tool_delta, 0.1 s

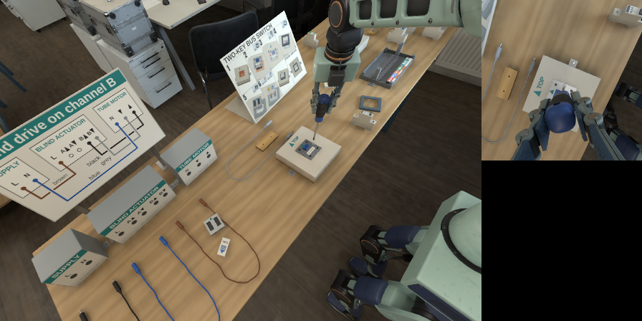R 192 506 518, 0 100 10, 100 1 -10, 30. Base. Camera 743, -10 83 55, 99 12 0

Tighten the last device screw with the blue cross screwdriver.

R500500497506499443495 B500500500
